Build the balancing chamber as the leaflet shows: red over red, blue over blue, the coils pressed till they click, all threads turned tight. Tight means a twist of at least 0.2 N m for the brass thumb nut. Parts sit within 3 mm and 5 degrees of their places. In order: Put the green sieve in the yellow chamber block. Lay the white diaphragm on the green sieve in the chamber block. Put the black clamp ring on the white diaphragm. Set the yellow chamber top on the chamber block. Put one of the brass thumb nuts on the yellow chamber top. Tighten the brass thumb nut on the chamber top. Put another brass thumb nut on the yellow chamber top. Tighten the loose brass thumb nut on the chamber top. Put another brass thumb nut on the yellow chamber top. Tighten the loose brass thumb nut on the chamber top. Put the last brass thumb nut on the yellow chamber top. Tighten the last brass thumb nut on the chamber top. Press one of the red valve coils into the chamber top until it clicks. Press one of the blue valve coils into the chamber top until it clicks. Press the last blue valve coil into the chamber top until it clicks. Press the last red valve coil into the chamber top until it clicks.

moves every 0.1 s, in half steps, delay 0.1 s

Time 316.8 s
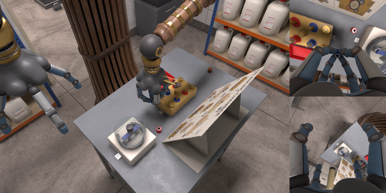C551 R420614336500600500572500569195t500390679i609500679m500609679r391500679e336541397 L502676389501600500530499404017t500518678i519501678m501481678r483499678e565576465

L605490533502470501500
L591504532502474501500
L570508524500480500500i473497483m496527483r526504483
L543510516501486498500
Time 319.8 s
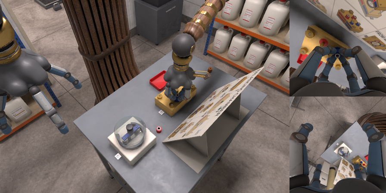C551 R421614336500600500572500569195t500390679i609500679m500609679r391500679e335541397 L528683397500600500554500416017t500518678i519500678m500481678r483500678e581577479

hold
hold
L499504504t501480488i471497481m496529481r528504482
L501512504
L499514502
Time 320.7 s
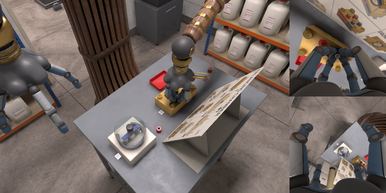C551 R420613336500600500572500569195t500390679i609500679m500609679r391500679e336541397 L528686397501600500554500416017t500518678i519500677m500482678r482500678e581579479

L501524502
L501524504
hold
hold
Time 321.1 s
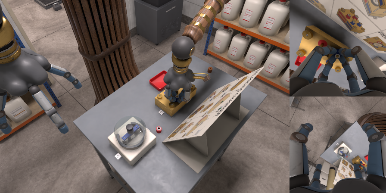C551 R420614336500600500572500569195t500390679i609500679m500609679r391500679e336542396 L528686397501600500554500416017t500518678i519501677m501481677r483499677e581579479

L499510504
L499500504
L499498504
hold
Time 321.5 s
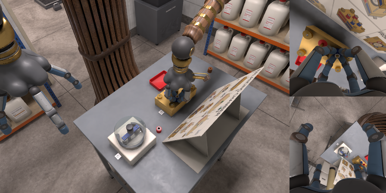C551 R421614335500600500572500569195t500390679i609500679m500609679r391500679e336542396 L528686397501600500554500416017t500518678i519501678m502481677r483499678e581579479

L499498504500500500500
hold
Lt500485491i477499486m499523486r523501486
Lt500495497i492500496m499508496r508500496
Lt500501500i501500500m500499500r499500500
Lt500501500m500499500
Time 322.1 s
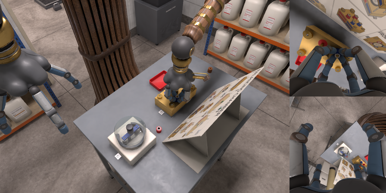C551 R421614336500600500572500569195t500390679i609500679m500609679r391500679e335541397 L528686397501600500554500416018t500518678i520501678m502481678r483499678e581579479

Lt500501500i501500500m500499500r499500500
Lt500502499i501500499m500498499r498500499
Lt500505500i505500500m499495500r494500500
Lt500507500i507499500m499494500r492501500
Lt500505501i505499501r494501501
Li502499501m499498501
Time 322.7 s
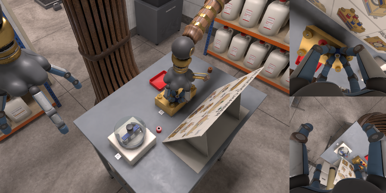C551 R421614336500600500572500569195t500390679i609500679m500609679r391500679e335541397 L528686397501600501554500416030t500525678i526501678m501475678r476499678e581579479

Lm499499501
L501492502
L499482502
L498468499500502500500
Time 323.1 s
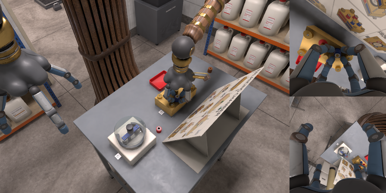C551 R421614336500600500572500569195t500390679i609500679m500609679r391500679e335541397 L528685397501600501554500416035t500527679i528500679m500473679r473500678e581578479

L492460492499506502500
L470466460497520503500
L448478427497534503500
L435490411497538503500
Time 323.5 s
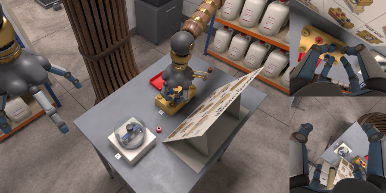C551 R421613336500600500572500569195t500390679i609500679m500609679r391500679e335541397 L523678390499600499544500410035t500527679i528500679m500473679r473500679e579575477

L434502409495538505500
L438524416493540504500
L448540427493538504500
L464554451493532504500
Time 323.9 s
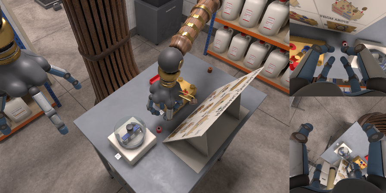C551 R420614335500600500572500569195t500390679i609500679m500609679r391500679e335541397 L509681370495600498515499401035t500527679i528500679m500473679r473500679e562581463

L482558474493526502500
L494546492493518502500
L498530499496510501500
L501514502496504499500
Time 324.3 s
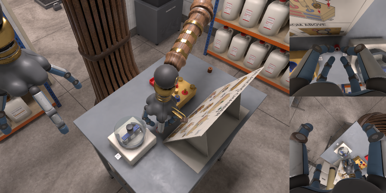C551 R421614336500600500572500569195t500390679i609500679m500609679r391500679e336541397 L505691364492600496497496400035t500527679i528500679m500473679r473500679e553590458

hold
hold
L499498504499500502500
hold
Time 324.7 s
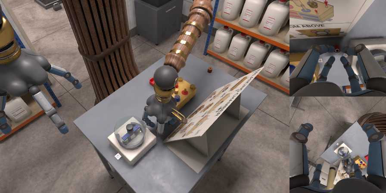C551 R420614336500600500572500569195t500390679i609500679m500609679r391500679e335541397 L505693364493600495496495400035t500527679i528500679m500473679r473500679e553591458

hold
hold
L499510502
L499522502
L499528504
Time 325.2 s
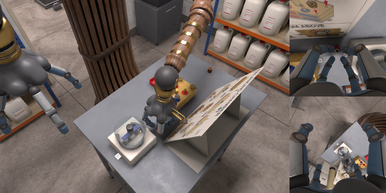C551 R421614336500600500572500569195t500390679i609500679m500609679r391500679e336541397 L505694364492600495496495400035t500527679i528500679m500473679r473500679e553592458

L501528504
L499522504
L499512502
L501502502499500498500
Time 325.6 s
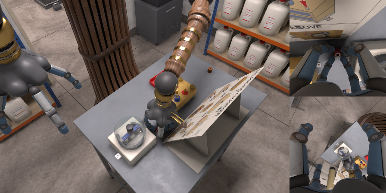C551 R421614336500600500572500569195t500390679i609500679m500609679r391500679e335541397 L505700364492600496496495400035t500527679i528500679m500473679r473500679e551596458

hold
hold
hold
Lt500495500i495500500m500505500r504500500
hold
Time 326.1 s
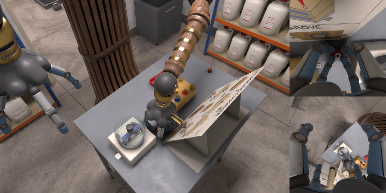C551 R421614336500600500572500569195t500390679i609500679m500609679r391500679e336541397 L505701364493600495496495400035t500527679i528500679m500473679r473500679e551596458

Lt500495500i495500500m500505500r505500500
Lt500495500i494500500m500506500r505500500
Lt500495500i495500500m500505500r505500500
L499498504t500499500i494500500m500503500r505500500
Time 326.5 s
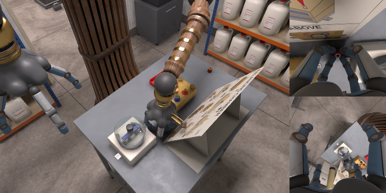C551 R421614336500600500572500569195t500390679i609500679m500609679r391500679e336541397 L505701364493600495496495400024t500521679i522500679m500478679r478500679e551596458

Lt500496498i494500497m500507497r506500497
Lt500488493i483500490m500518490r517500490
Lt500481488i474500482m500527482r526500482
Lt500480487i472500481m500529480r528500481
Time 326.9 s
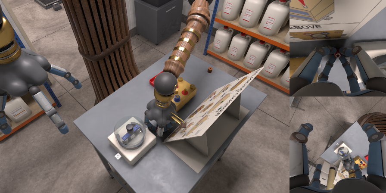C551 R421614336500600500572500569195t500390679i609500679m500609679r391500679e336541397 L505701364493600495496495400020t500520679i520500679m500480680r480500679e551596458

Lt500481488m500529481r527500482
Lt500481489m500528482
hold
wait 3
L499492502
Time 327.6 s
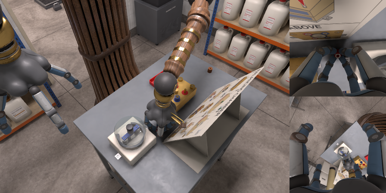C551 R421614336500600500572500569195t500390679i609500679m500609679r391500679e336541397 L505701364493600495496495400018t500519678i519500678m500481679r481500678e551596458

L499484502
L501468504
L502444507
L508416515
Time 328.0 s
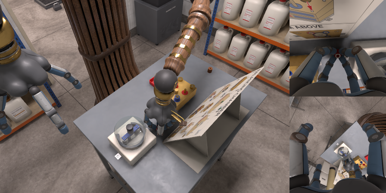C551 R421614336500600500572500569195t500390679i609500679m500609679r391500679e336541397 L505697364493600495496495400018t500519678i519500678m500481679r481500678e552594458

L519394528
L534394549502504501500
L553412571502512501500
L569440588502522501500
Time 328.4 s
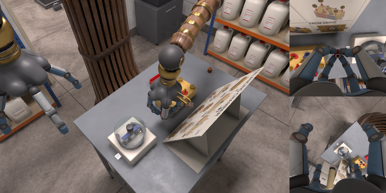C551 R420614336500600500572500569195t500390679i609500679m500609679r391500679e335541397 L511674372493600495494494400018t500519678i519500678m500481679r481500678e563580464

L577468598502532501500
L577490602502540501500
L577504602502542501500
L569516594504538501500
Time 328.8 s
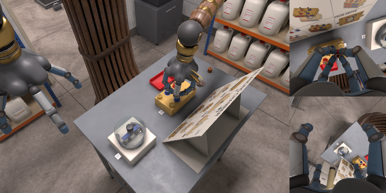C551 R421614336500600500572500569195t500390679i609500679m500609679r391500679e335541397 L528669393492600496469494405018t500519678i519500678m500481679r481500678e583573481

L556526576504532501500
L537530552502524501500
L519528528502516501500e510526517
Re504502495 L507520510502508501500
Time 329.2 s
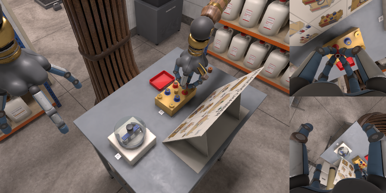C551 R421614336500600500572500569195t500390679i609500679m500609679r391500679e335542397 L539674407491600499449494414018t500519678i519500678m500481679r481500678e593575495

Le497510495
Lr527501483
hold
hold
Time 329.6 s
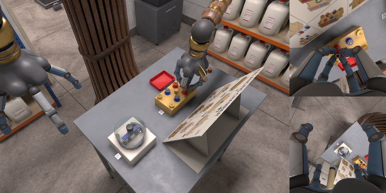C551 R421614335500600500572500569195t500390679i609500679m500609679r391500679e335541397 L539676407491600500447495415018t500519678i519500678m500481679r481500678e594577496

hold
hold
L499498504
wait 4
L499500502
L498504501499500496500
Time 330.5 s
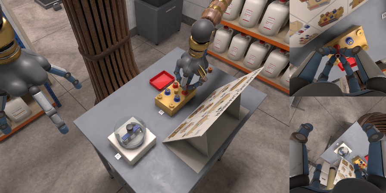C551 R421614336500600500572500569195t500390679i609500679m500609679r391500679e335541397 L539676408491600500447495415018t500519678i519500678m500481679r481500678e594577496

L497508503500500494500
L499510504
L499510504
L499508502
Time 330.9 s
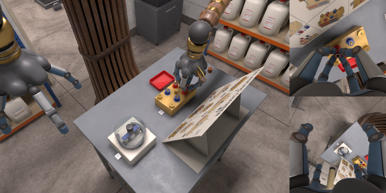C551 R420614336500600500572500569195t500390679i609500679m500609679r391500679e335541397 L539678408494600500447497415018t500519678i519500678m500481679r481500678e593577495

L499508502
L499508502
L499508504
L499508504
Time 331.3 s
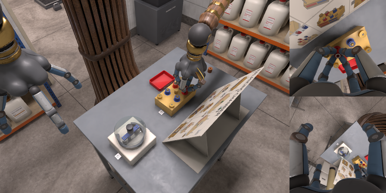C551 R421614336500600500572500569195t500390679i609500679m500609679r391500679e335541397 L539680408494600500447497415018t500519678i519500678m500481679r481500678e593579495

L501508504
L501508502
L499506502
hold
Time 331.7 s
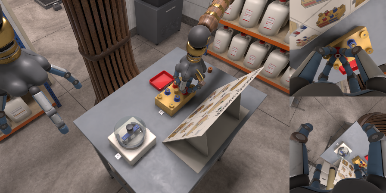C551 R421614336500600500572500569195t500390679i609500679m500609679r391500679e335541397 L539682408494600500447497415018t500519678i519500678m500481679r481500678e592580494

L499500504
hold
hold
L499504504t500480488i471499481m499530480r529501481
L499510504
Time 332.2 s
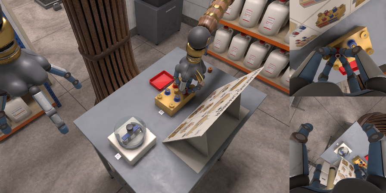C551 R421614336500600500572500569195t500390679i609500679m500609679r391500679e335541397 L539683408494600500447497415018t500519678i519500678m500481679r481500678e592580494

L499514502
L499514502
L499514504i472502481m502530480r529498481
L499518504
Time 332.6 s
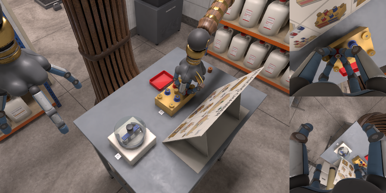C551 R421614336500600500572500569195t500390679i609500679m500609679r391500679e335541397 L539685408494600500447496415017t500518678i518498678m497482678r481502678e592581494

L499520504
L499522504
L499522504
L499522504
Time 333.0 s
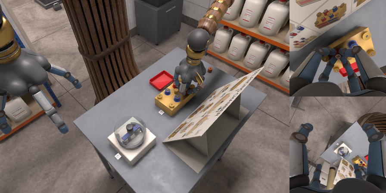C551 R420614336500600500572500569195t500390679i609500679m500609679r391500679e336541396 L539686408494600499447496415017t500518678i517498677m496482678r481503677e592582494

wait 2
L499510504
L499500504
L499498504
hold
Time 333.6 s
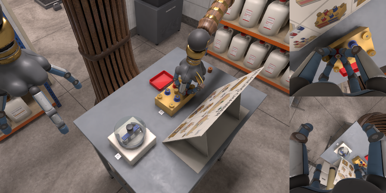C551 R421614336500600500572500569195t500390679i609500679m500609679r391500679e336542396 L539686408494600500447497415017t500518678i517498677m496482678r481503677e592582494

hold
hold
Lt500484491i478502487m503523486r523498487
Lt500495497i492501496m501508496r508499496
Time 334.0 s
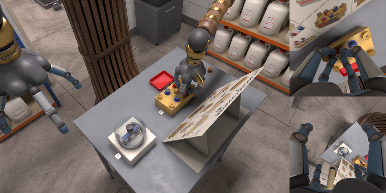C551 R421614336500600500572500569195t500390679i609500679m500609679r391500679e335541397 L539686408494600500447497415018t500519678i518498678m496481678r480503678e592582494

Lt500501500i501500500m500499500r499500500
Lt500501500m500499500
Lt500502500i501500500m500499500r499500500
Lt500502499i501500499m500498499r498500499
Lt500505500i506501500m501494500r494499500
Lt500506500i508502500m502492500r494498500
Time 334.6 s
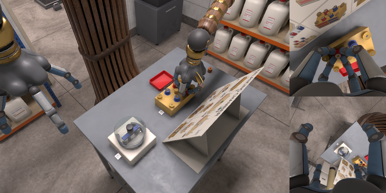C551 R421614336500600500572500569195t500390679i609500679m500609679r391500679e335541397 L539686408494600500447497415024t500522678i521498678m496479678r478503678e592581494

Lm503494501r496498501
Lt500502501i504501501m502497501r498498501
L499496504i501501501
L499490504
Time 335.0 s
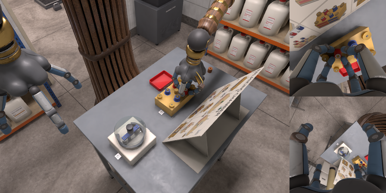C551 R421614336500600500572500569195t500390679i609500679m500609679r391500679e335541397 L539686408494600500447497415036t500527679i528499678m499472679r473501678e592582494

L499482502m501500500
L499466502
L499448504
L495420509501500498500
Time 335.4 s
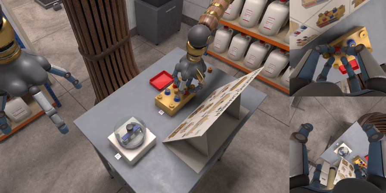C551 R421614336500600500572500569195t500390679i609500679m500609679r391500679e335541397 L539682408494600500447496415036t500527679i528500679m500472679r472500679e593579495

L489396518501500496500
L475398539501500496500
L461414558501500496500
L448446577501500496500
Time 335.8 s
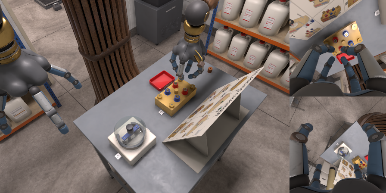C551 R421614336500600500572500569195t500390679i609500679m500609679r391500679e335541397 L536662412496600500447498415036t500527679i528500679m500472679r472500679e594566497

L438478589501500496500
L445498580
L455506564502500499500
L469512543
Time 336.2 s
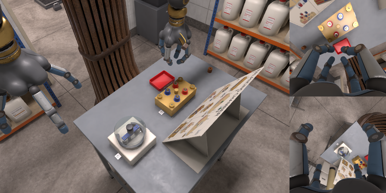C551 R420614336500600500572500569195t500390679i609500679m500609679r391500679e335541397 L523655430500600499447499415036t500527679i528500679m500472679r472500679e595558501

L483514524
L492510512
L498504506500500500500
L499500504
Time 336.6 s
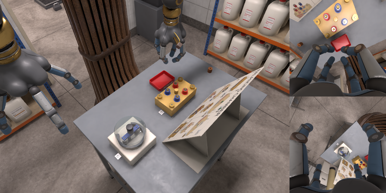C551 R421614336500600500572500569195t500390679i609500679m500609679r391500679e336541397 L520657435500600500447500415036t500527679i528500679m500472679r472500679e595559501

L499498504
hold
hold
hold
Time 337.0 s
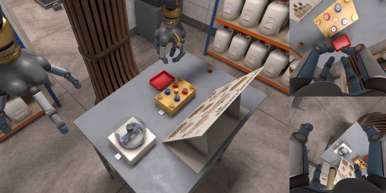C551 R421614336500600500572500569195t500390679i609500679m500609679r391500679e336541397 L520657435500600500447500415036t500527679i528500679m500472679r472500679e595559501

hold
hold
hold
hold
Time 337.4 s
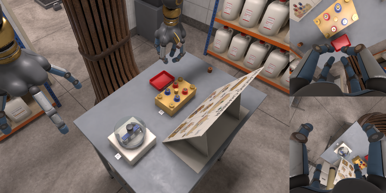C551 R421614336500600500572500569195t500390679i609500679m500609679r391500679e336541397 L520657435500600500447500415036t500527679i528500679m500472679r472500679e595559501

done
